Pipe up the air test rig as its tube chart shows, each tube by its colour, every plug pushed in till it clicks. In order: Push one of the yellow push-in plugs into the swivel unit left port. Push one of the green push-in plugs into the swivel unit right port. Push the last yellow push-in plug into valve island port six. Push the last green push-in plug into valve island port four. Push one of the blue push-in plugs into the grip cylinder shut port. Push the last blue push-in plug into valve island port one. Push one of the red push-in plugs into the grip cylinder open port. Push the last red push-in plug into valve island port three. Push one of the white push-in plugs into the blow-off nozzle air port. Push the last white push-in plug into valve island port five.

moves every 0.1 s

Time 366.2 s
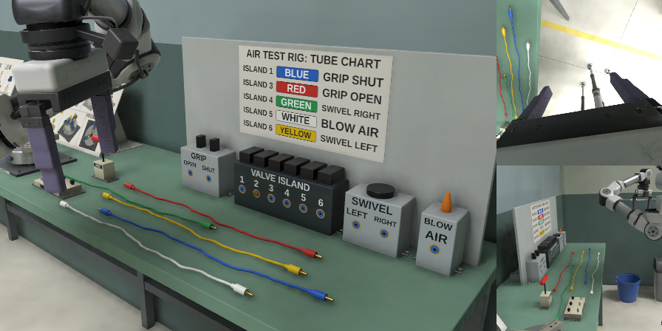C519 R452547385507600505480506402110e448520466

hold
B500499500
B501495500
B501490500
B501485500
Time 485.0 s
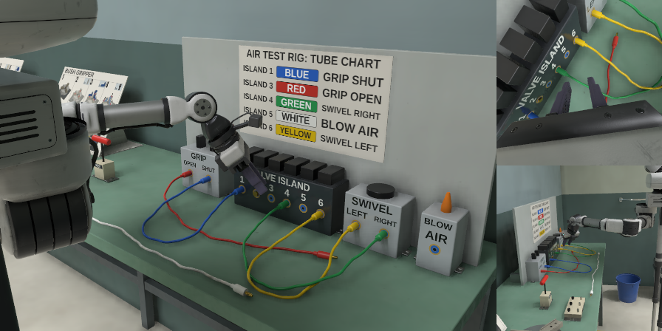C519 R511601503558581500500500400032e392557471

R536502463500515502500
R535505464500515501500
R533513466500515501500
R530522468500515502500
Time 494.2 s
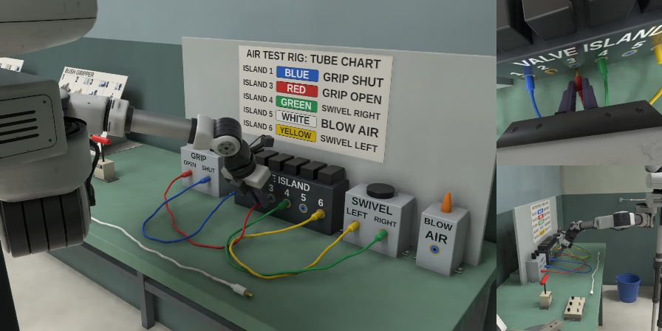C519 R509617521535584542577500436013e404548475

R503500505
R503500504
R504500504
R504500505
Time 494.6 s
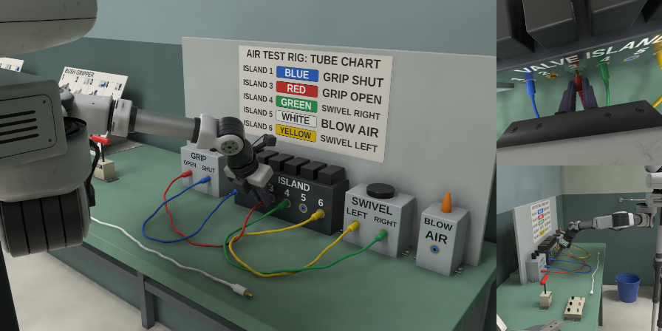C519 R510618523534584542577500436013e405549476

R505500505
R505500506
R505500506
R506500507
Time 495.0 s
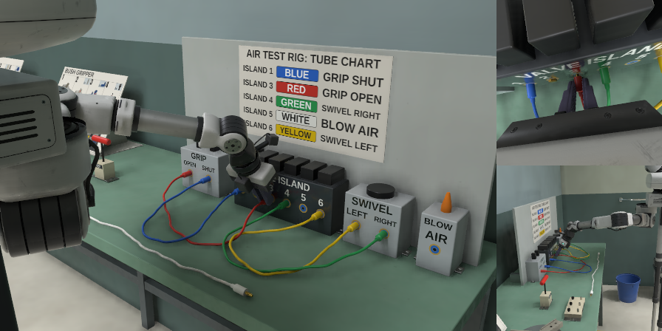C519 R511618524534584541577500436013e407549477

R506500508
R507500508
hold
R504500505
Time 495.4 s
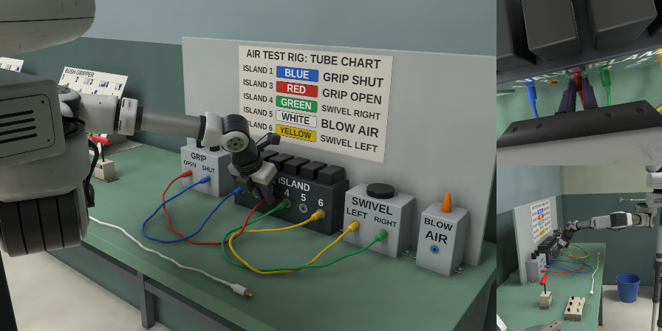C519 R512618525533585541577500436013e408549477

R502500503
R501500501
R500500499
R499500498
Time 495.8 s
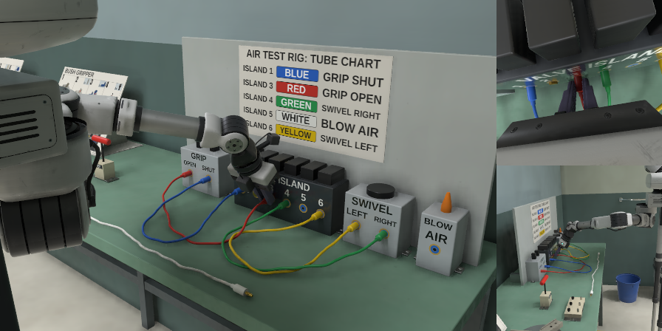C519 R512618525534584542577500436013e407549477

hold
hold
R500500500500500500500
hold
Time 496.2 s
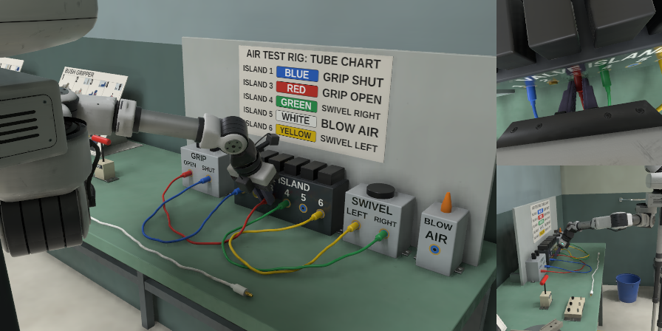C519 R512618525535584542577500436013e407550477

hold
hold
R500500500500500500519
hold
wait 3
